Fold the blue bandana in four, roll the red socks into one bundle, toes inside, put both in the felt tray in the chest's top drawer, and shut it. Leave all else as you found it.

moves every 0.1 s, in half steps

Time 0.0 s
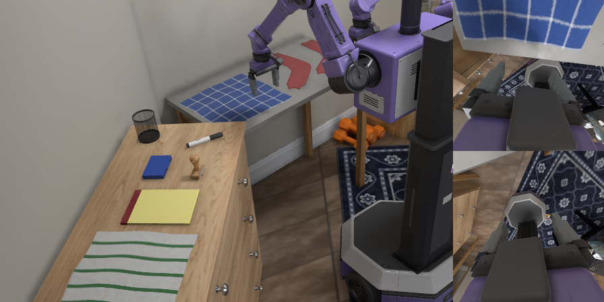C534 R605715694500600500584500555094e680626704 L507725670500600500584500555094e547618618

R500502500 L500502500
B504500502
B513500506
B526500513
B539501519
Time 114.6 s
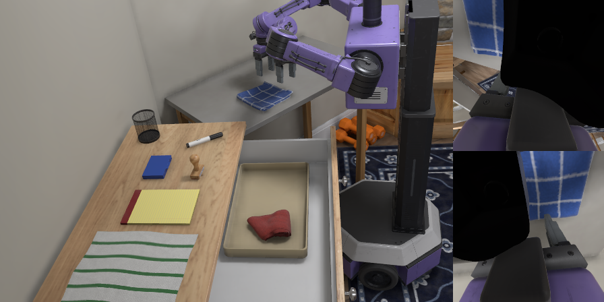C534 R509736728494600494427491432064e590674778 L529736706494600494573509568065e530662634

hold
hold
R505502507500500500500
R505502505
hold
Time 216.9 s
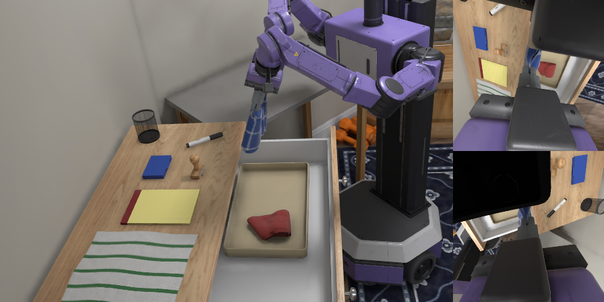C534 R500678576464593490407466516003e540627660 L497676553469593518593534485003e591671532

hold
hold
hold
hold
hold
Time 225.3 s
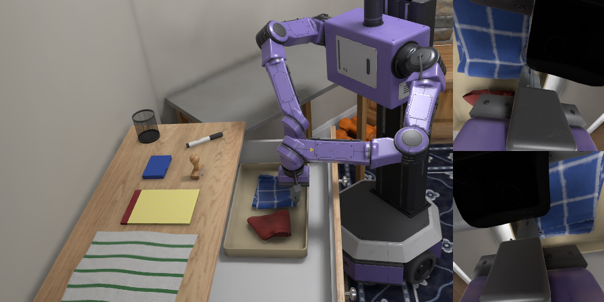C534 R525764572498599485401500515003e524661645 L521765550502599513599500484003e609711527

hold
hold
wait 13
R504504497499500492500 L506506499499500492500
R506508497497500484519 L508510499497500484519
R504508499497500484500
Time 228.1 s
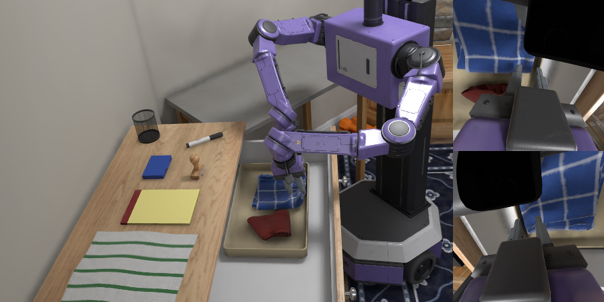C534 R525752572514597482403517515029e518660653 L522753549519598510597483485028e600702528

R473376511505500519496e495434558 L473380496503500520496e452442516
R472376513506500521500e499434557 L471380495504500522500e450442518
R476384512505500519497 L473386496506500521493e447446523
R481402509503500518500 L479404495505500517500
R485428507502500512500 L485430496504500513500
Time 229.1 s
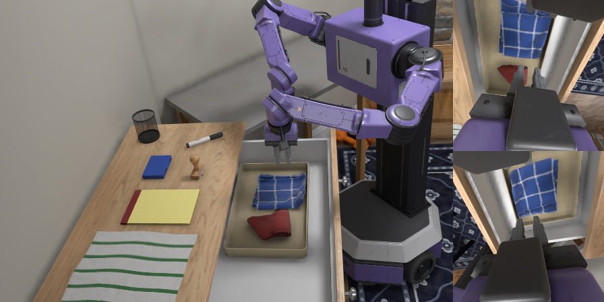C534 R518723576498599485401500516022e524641660 L514723548502599513599500485021e600690525

hold
R502500498
hold
R500504498502506500500 L513502492500492502497
R496514499502520500500 L529498481502480502500
R490526500504540497506 L550494461505460503500
R486538502503558495500 L569490442507444505500e535490480
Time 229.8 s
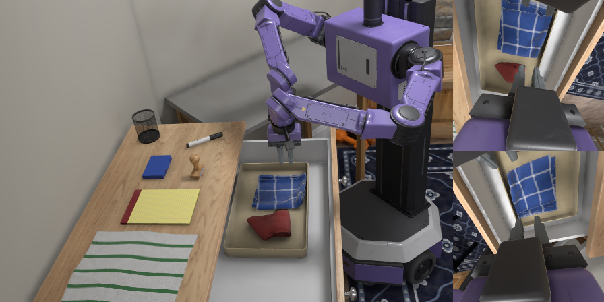C534 R517724576497599486403500524028e525641659 L517722546500599513600501494018e604689523

R482546503503570493506 L583488429509430505495e555494475
R479552506505576493500 L593486424509424507500
R477554506505580493505e484522499 L594486421511420504497
R477554506505580495500e483524497 L596486419509420507500
R479554506505580495505 L596488419511420504500
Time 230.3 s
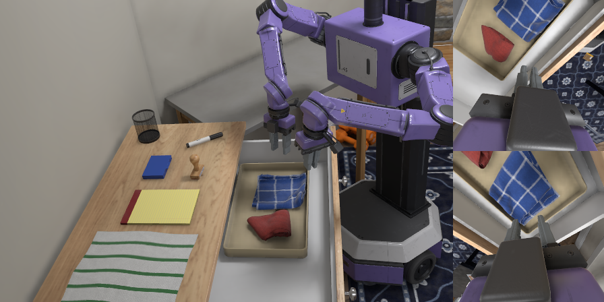C534 R512735577496600492429503570039e528643654 L534719531488598515589504545010e629688515

R477554506505580495500 L596488419509420507500
R479554506505580493505 L596486417511420504497
R478554504503580493500 L596486417509420507500
R479552506503578493505 L596488417511420504495
R481552505505576495500 L594490419509422505500
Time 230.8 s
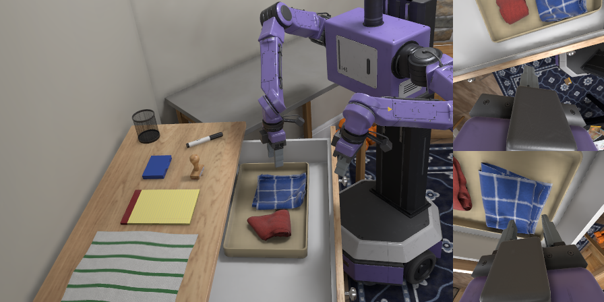C534 R507746579498600497478502598054e530647647 L553715515476596510551504586000e654683516

R483546505505568495500e474540500 L581492430509432505500
R486536502503554495500 L566494444507446503500
R490526502502536498500 L545498464504464501500
R492514501500520498500
R496508503500508500503
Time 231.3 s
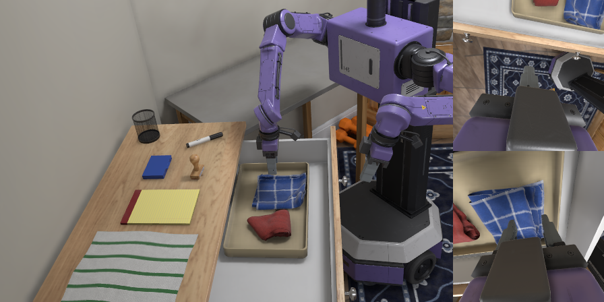C534 R505752579500600501514499599054e530652644 L566713504470595504516500599000e666680520

hold
R496502501
L494504503
hold
L494502503500500500500
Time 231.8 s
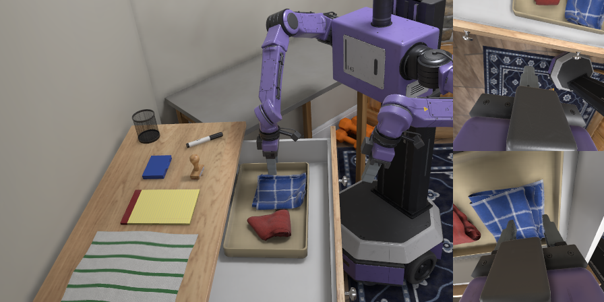C534 R505752579499600501515500599057e528653646 L566713504471595505516500599000e663681519

hold
hold
R496504503
hold
hold
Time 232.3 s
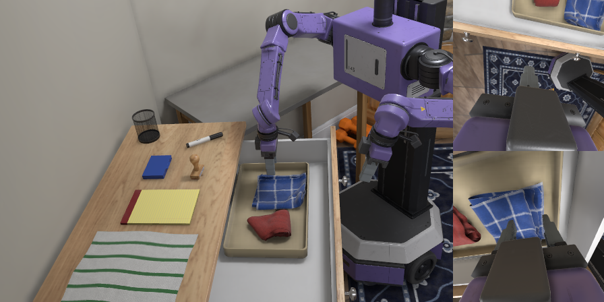C534 R504753580500600500515500599057e527653646 L565713504471596504516500599000e662681518

hold
hold
R510498496
R512498496
hold
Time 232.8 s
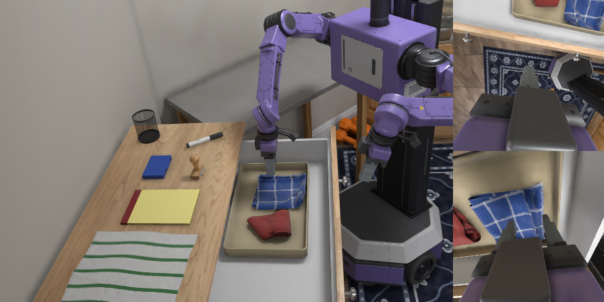C534 R504753580500600500515500599057e528653646 L565713504471596504516500599000e664681519

hold
hold
hold
hold
R495518497500500500493
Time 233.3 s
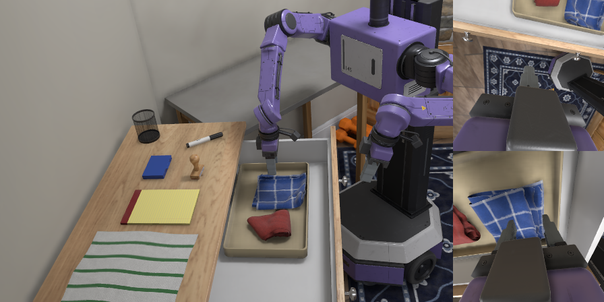C534 R505753580500600500515500599057e529652645 L565713504471595504515500599000e664680519

R487536494500500500486
R481554493
R479560493
R481558495
R485554496502500500500
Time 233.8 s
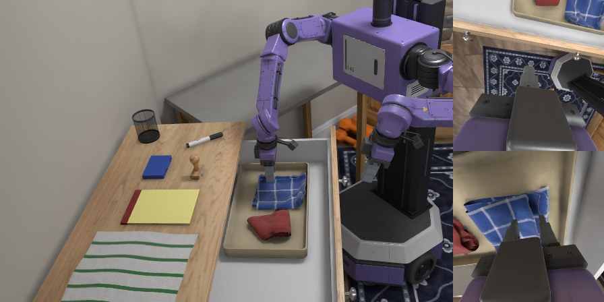C534 R502760578500600501515499599043e526661643 L566713504470595505515500599000e663681519

R492546499
R494540499504500499500
R497526496
R498516490500500500488
R498506486
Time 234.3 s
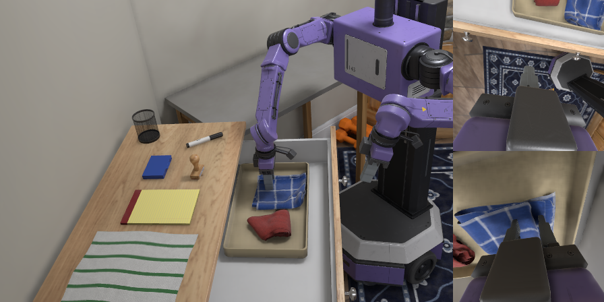C534 R501768577500600503515497599030e526668641 L565713504471596504516500599000e662681518

R499502484500500500490
R499500484
R501500484500500500490
R501502484
R504502485500500502495
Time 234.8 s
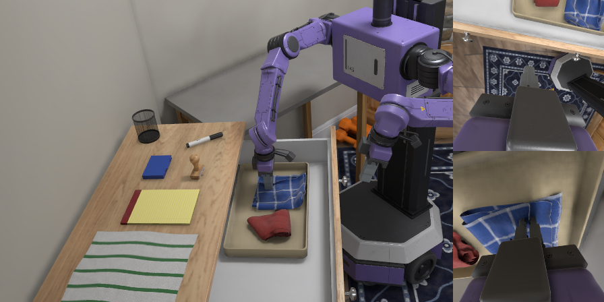C534 R500769575501600502515498599010e527671639 L565713504471596504515500599000e662681518

R502500488500500502495
R503498491
hold
hold
L504502499
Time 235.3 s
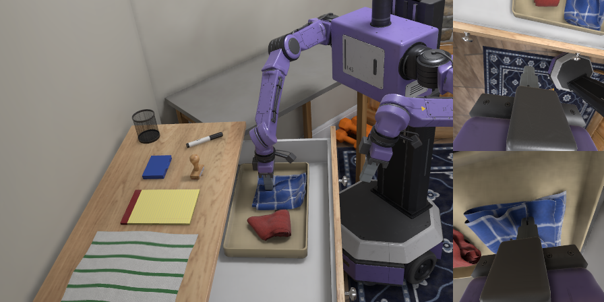C534 R500768573500600502515498599002e528672638 L565713504471596504515500599000e663681519

hold
hold
hold
hold
R500502502
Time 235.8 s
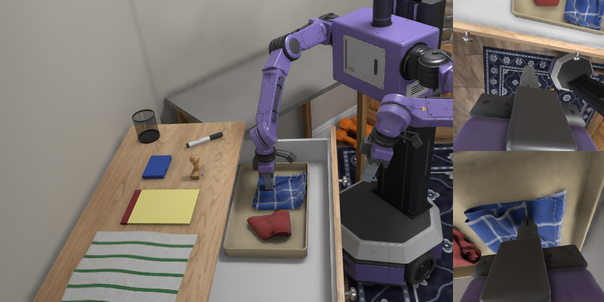C534 R500768573500600502515498599002e528672638 L566713504471595504515500599000e663681518

R496504503
R495504505
R494504503
hold
hold
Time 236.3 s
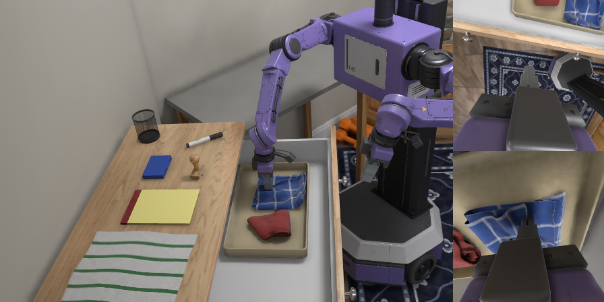C534 R499768573500600502515498599002e527672639 L566713504471595504515500599000e662681518

hold
hold
R502502502
R504498510
R505492517502500500500
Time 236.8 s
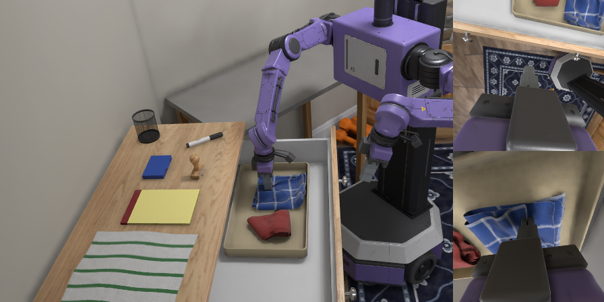C534 R499769574500600502515498599002e527672639 L565713504471596504515500599000e662681518

R506490525
R507490529
R508494533502500500500e485466521
R508496533504500499500
R509498531
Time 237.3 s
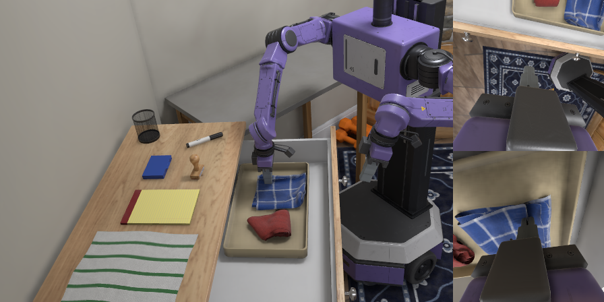C534 R500767579500600503515497599002e525665642 L565713504471596504515500599000e662681518

R509500529504500499500
R506502521
R504504512504500499516
hold
hold
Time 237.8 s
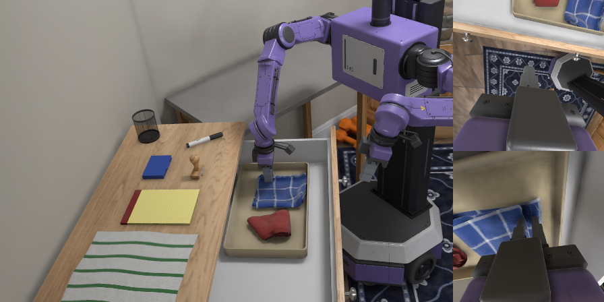C534 R500767584501600506515494599018e525663643 L565713504471596504515500599000e663680519

hold
R506500501502500502500
R506500513508500501500
R508498525516500499500
R507484529518500497500
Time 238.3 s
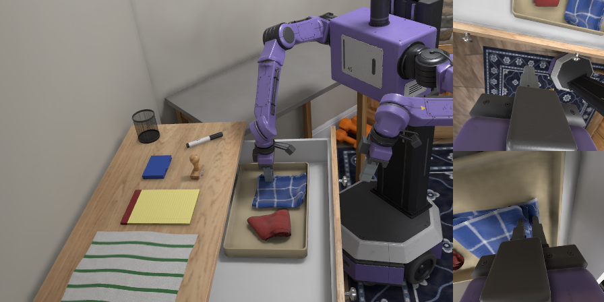C534 R501767586501600510515490598018e526663643 L565713504471596504515500599000e664680519

R506464523514500498505
R506438509504500499500
R507420493496500501511
R510408474490500502500e499446531
R513404457488500502506
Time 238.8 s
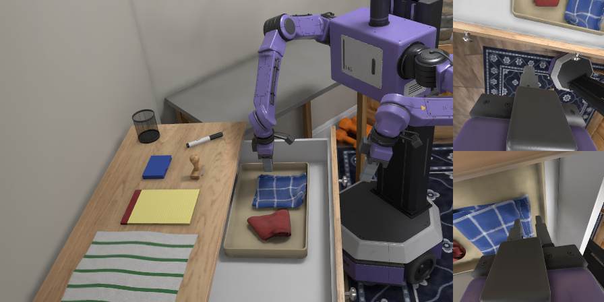C534 R502755587502599512515488598030e527655645 L565713504471596504515500599000e664680519

R517402444488500502500
R518400436488500502506
R519404434488500502500
R520410438488500502506
R518428448490500502500
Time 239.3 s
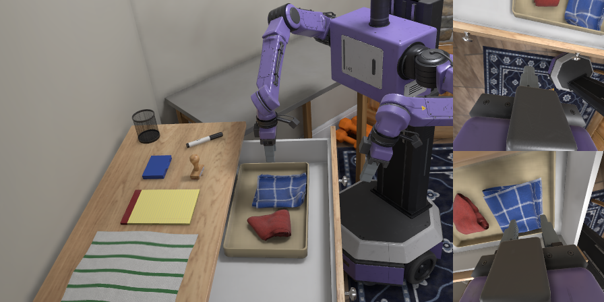C534 R505735575500600504515496599048e532648645 L565713504471595504515500599000e664681519

R512446463492500501500
R507470479
R500486490
R498496498
R496502503500500500503
